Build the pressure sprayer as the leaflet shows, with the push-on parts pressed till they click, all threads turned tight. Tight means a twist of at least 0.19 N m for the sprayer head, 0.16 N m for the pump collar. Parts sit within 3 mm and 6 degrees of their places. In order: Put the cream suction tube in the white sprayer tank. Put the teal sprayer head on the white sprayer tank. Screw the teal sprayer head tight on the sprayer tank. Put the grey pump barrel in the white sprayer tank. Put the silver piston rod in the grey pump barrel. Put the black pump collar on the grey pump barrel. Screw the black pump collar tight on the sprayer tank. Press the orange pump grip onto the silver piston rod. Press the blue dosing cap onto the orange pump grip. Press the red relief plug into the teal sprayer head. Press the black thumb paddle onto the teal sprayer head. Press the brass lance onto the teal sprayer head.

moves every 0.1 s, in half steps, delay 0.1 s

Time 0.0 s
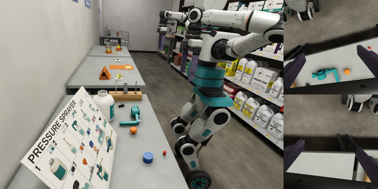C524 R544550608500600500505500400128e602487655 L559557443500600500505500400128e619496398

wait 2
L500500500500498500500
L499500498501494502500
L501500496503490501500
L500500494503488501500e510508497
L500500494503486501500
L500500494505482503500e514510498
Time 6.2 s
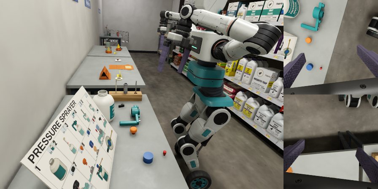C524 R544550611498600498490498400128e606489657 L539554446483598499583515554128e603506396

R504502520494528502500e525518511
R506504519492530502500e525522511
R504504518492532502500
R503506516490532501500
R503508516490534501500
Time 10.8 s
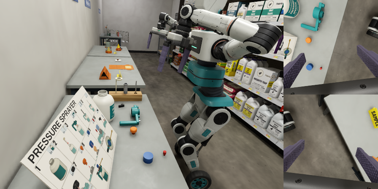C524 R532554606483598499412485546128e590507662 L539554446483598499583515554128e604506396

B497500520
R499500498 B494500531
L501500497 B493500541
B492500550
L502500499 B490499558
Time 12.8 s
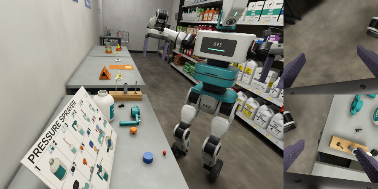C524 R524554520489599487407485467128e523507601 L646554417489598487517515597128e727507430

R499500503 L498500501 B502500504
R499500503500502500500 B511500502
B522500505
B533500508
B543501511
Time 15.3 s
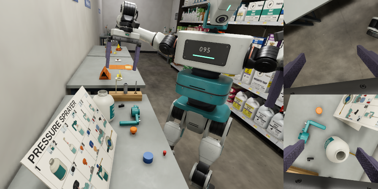C524 R478554448489598486408485463128e473507529 L604554350489598486512515598128e684506367

R499500503 L498500501 B509499431
L498500501500502500500 B509499426
B509499423
B509500421
B510500421
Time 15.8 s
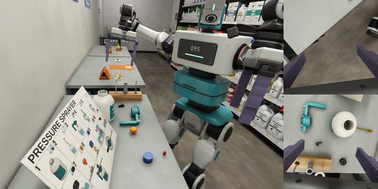C524 R472554478486598489402485489128e490507557 L568554349486599490539515591128e650506344

B510499423
B509499426
B508499431
B507500437
B506500444
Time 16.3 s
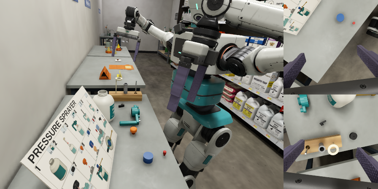C524 R476554509484598494403485517128e515507580 L531554359484599494563515576128e608506331

R499500498 B506500452
L502500499 B505500462
B503500473
B502500484
R499500498 L503498497
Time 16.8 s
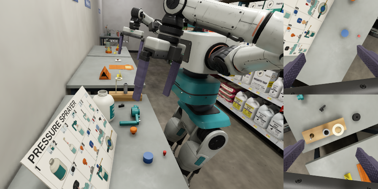C524 R481554526483598496407485533128e532507590 L512554369483599497575515565128e583506329

L501500497500498500500
R499500498
hold
hold
hold
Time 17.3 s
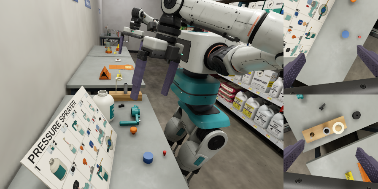C524 R482554527483599497407485534128e532507590 L511554370483599497575515565128e581506329

R488518495501498497490
R474538490502496493460
R457558484503494491460
R447570479503492489460
R447576479503492489462
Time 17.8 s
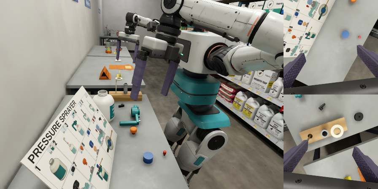C524 R475563524489599498405490531100e527505587 L511554370483599497575515565128e581506329

R454576481503492489500e450492464
R468562487501494491500
R483544493501496496500
R493524498
hold
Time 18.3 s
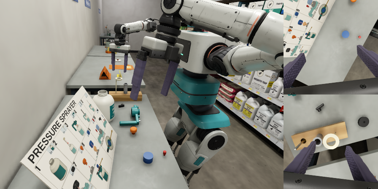C524 R466580521498600500403498525073e516504579 L511554370483599497575515565128e581506329

hold
hold
hold
hold
R500518500499498498497
R500540500
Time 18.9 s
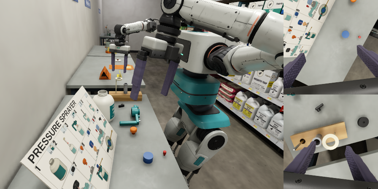C524 R466580521497600500403497525073e515505579 L511554370483599497575515565128e581506329

R500550500
R499546498500500500497
R499538498500500500497
R500528500501500502497
R500514500500500500497
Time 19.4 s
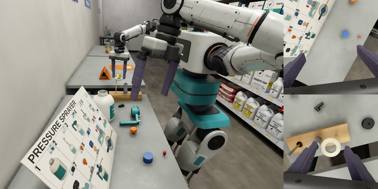C524 R466592521498600500403498524066e513508578 L511554370483599497575515565128e581506329

R500504500500500500497
R500502500500500500497
R500500500500500500497
R500500500500500500497
R500500500500500500497
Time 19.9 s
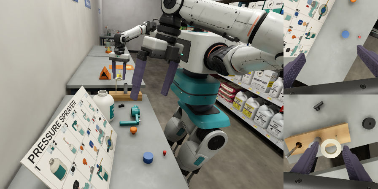C524 R466593521498600500403498524058e513509578 L511554370483599497575515565128e581506329

R500500500500500500497
R500500500500500500497
R500500500500500500497
R500500500500500500497
R500500500500500500497
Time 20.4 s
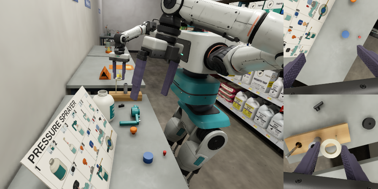C524 R466593521498600500403498524051e513509578 L511554370483599497575515565128e581506329

R500500500500500500497
R500500500500500500497
R500500500500500500497
R500500500500500500497
hold
R500500500500500500497
R500500500500500500497
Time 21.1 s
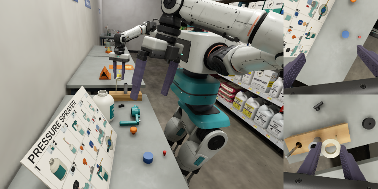C524 R466593521498600500403498524044e513509578 L511554370483599497575515565128e581506329

R500500500500500500497
R500500500500500500497
R500500500500500500497
R500500500500500500497
R500500500500500500497
R500500500500500500497
R500500500500500500497
R500500500500500500497
R500496500500500500497
R500480500500500500497
R500460500500500500497
R500444500500500500497
R499436498500498500497
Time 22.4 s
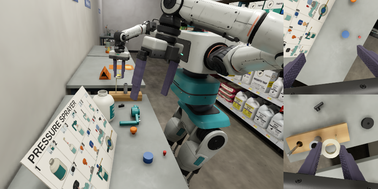C524 R466587521498600500403498524043e514507579 L511554370483599497575515565128e581506329

R498432486500490500497
R491430467500476500497
R485428440502456499497
R480428418502438499497
R477432404502428499497e453458419
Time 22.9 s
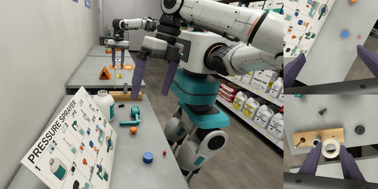C524 R464570514498600500400498506043e511501573 L511554370483599497575515565128e581506329

R475436399502426499497e453460408
R474438395502424499497e458468402
R474442395502422499500e461478399
R474446393502420499497e465486393
R474450393499422498500e472490389
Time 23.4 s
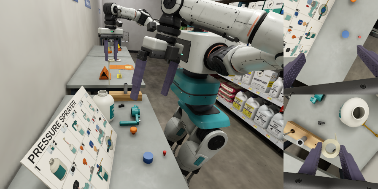C524 R458552486499600501420500440043e499492548 L511554370483599497575515565128e581506329

R476462401499428498497
R480476414500438500500
R485498440501452502497
R489514466499466503500
R493514485498482501497
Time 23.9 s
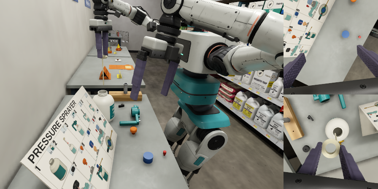C524 R452544462500600502470502405042e494492521 L511554369483599497575515565128e581506329

hold
R500500500500500500497
hold
R501504502500502500497
R500520500
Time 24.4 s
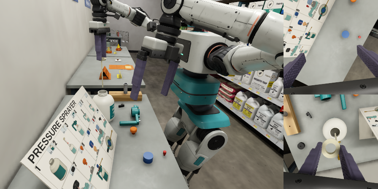C524 R451546460500600501477501403042e493493520 L511554370483599497575515565128e581506329

R497540499499500498500
R497556499497498499497
R499566498
R502576493500500500500
R503586489500502500497e489528499
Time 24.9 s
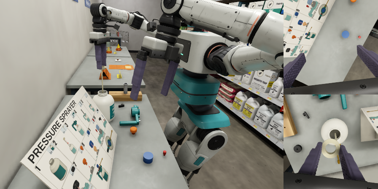C524 R451559460501600500478500403042e491498522 L511554370483599497575515565128e581506329

R501588485e490530495
R503582484500500500500
R503568489
R500550494500500500497
R501526497
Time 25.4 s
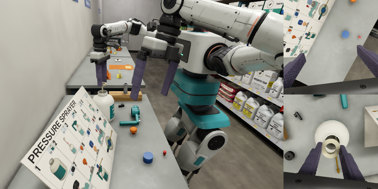C524 R452581456501600501477501403042e488507521 L511554370483599497575515565128e581506329

hold
hold
R498498501
R498498501500500500497
R499502498
R499518496501498502500
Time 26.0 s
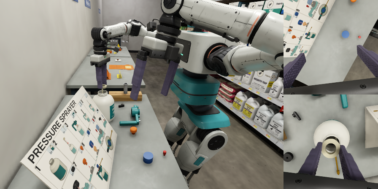C524 R452583456501600500477501403042e488509521 L511554370483599497575515565128e581506329

R499532496
R499534498
R500528500
R500516500
hold
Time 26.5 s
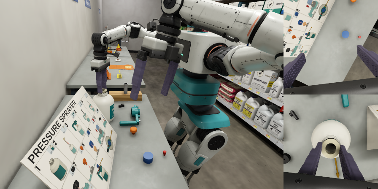C524 R452589455500600501478501402042e487512520 L511554370483599497575515565128e581506329

hold
R500502500
R500498500500500500512
hold
hold
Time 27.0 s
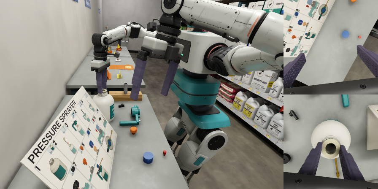C524 R452589455500600501478501402042e487512520 L511554370483599497575515565128e581506329

hold
hold
hold
hold
hold
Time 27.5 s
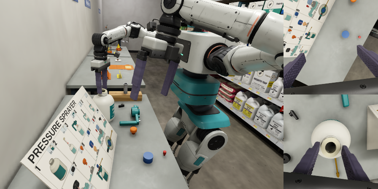C524 R452589455500600501478501402054e487512520 L511554370483599497575515565128e581506329

hold
hold
R500478500
R503458497
R516454491500496500500
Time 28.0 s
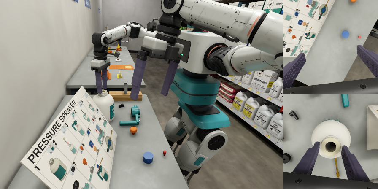C524 R452587455500600501478501402054e487511520 L511554370483599497575515565128e581506329

R536468482502494499500
R562506471506488500500
R584546462511482501497
R592572460511480501500
R588578459510478499500e501518445
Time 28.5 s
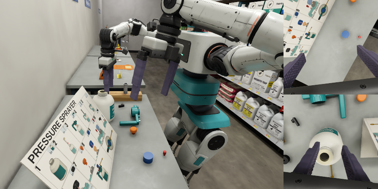C524 R464585449499600505487505401054e488508517 L511554370483599497575515565128e581506329

R584582462510478499500
R583584465510478499497
R571582473510480499500
R555576480510482497500
R534562489506486498500
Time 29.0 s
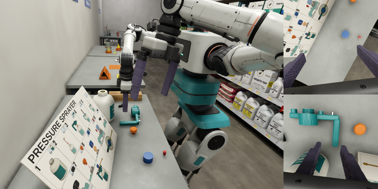C524 R487607440497599515507516401048e489516500 L511554370483599497575515565128e581506329

R516544497504490499500
R506522500
R501508502500500500497
hold
hold
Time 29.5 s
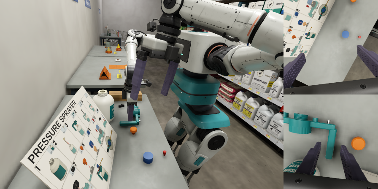C524 R492618439497598519514519403048e491522495 L511554370483599497575515565128e581506329

hold
hold
hold
hold
R501518502500498500491
R499536504
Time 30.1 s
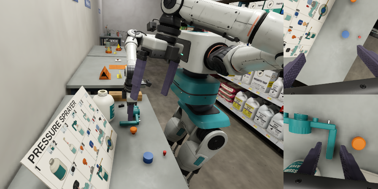C524 R492618439497598519514519403045e490522495 L511554370483599497575515565128e581506329

R498548507
R496548508
R499542509
R500530506
R499516503
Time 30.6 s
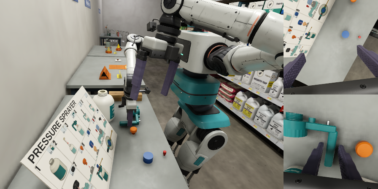C524 R491629441497598519515519403036e490528495 L511554370483599497575515565128e581506329

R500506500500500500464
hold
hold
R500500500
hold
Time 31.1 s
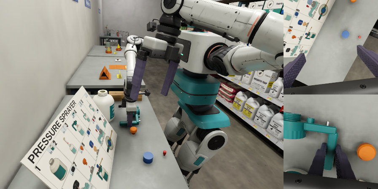C524 R491631441497598519515519403021e490530495 L511554370483599497575515565128e581506329

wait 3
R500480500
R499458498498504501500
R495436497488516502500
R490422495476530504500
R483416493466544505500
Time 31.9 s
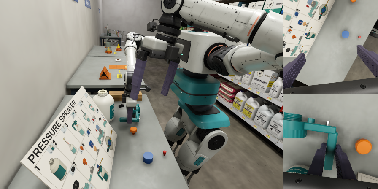C524 R491623441497599515510515402024e489525498 L511554369483599497575515565128e581506329

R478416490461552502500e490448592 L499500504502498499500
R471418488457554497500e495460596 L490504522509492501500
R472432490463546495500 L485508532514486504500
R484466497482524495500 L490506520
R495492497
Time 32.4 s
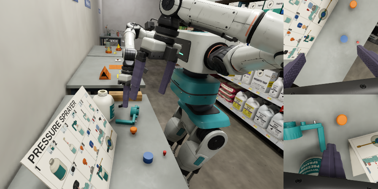C524 R484601438495598481466481408000e487513522 L509555373482598501571512570128e580506329

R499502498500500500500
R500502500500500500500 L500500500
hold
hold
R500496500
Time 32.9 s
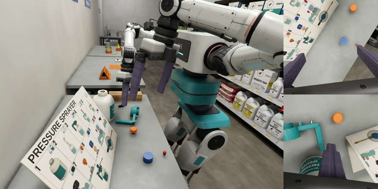C524 R484600438496598480463479409000e487513524 L509555374482598502570511571128e580506329

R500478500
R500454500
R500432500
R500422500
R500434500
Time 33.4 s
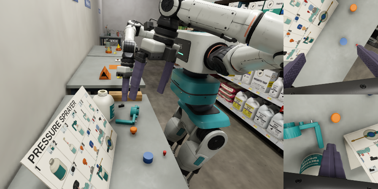C524 R484591438495598479463479409000e488509525 L509555374482598502570511571128e580506329

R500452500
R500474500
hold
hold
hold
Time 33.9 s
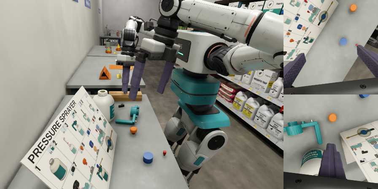C524 R484580438496598480463479409000e489504526 L509555374482598502570511571128e580506329

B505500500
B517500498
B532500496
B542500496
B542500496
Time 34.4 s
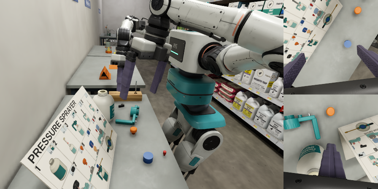C524 R475580437495598480463479410000e483504525 L499555373481598502570512570128e573506328

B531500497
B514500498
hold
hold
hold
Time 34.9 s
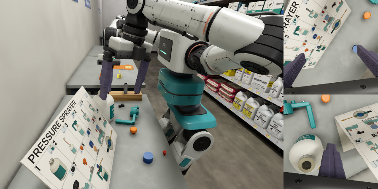C524 R464580436495598480462480410000e470504524 L488555372482598502571511569128e558505326

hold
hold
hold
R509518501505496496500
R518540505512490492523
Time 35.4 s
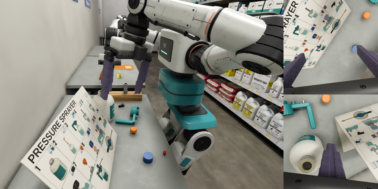C524 R465582436496598481463481409000e470505523 L488555372482598502571512569128e559506326

R529562505517486486500
R538576507522482482540
R547592508524478477540
R549598509524476476538
R544592511522478476500
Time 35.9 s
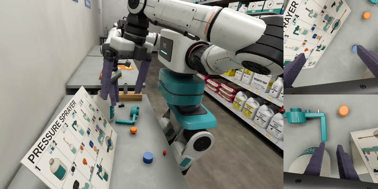C524 R474601438514599499476503403041e468514513 L488555372482598502571512569128e559506326

R537576509518480479500
R526556508514486485500
R517538507510490491500
R508520506
hold
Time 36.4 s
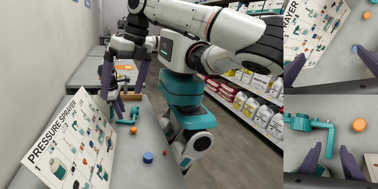C524 R482617440527595516492519402046e469529500 L488555372482598502571512569128e559505326

hold
hold
R503516503500500500490
R508534506e501514496
R511546509e501518497
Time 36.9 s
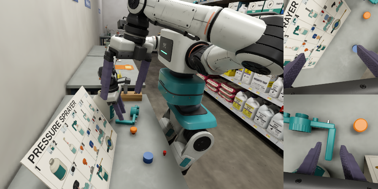C524 R482620441527595516492519402046e469530500 L488555372482598502571511569128e559506326

R513548508500498500500
R513542506
R508530504
R503516503
R503506501500500500464
